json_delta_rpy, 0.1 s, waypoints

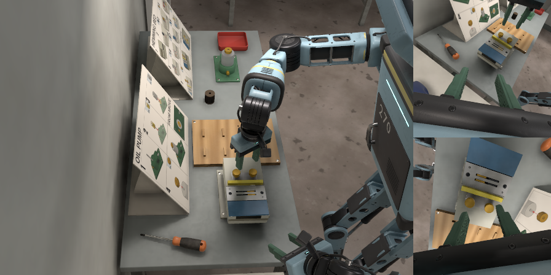R 478 -19 168, 1 1 -100, 86 51 1, 50. L 428 280 219, 37 -73 -58, -89 -46 0, 50. Base. Camera 667 791 1193, -5 -66 -75, -100 5 3

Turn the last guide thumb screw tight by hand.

{"right": {"position": {"x": -32.9, "y": 20.7, "z": 39.1}, "rotation": {"roll": 0.1, "pitch": 0.2, "yaw": 0.5}}, "left": {"position": {"x": 1.1, "y": 0.2, "z": -0.1}, "rotation": {"roll": 0.1, "pitch": 0.1, "yaw": 0.3}}, "base": {"forward": -0.1, "left": 0.1, "turn_left": 0.0}}
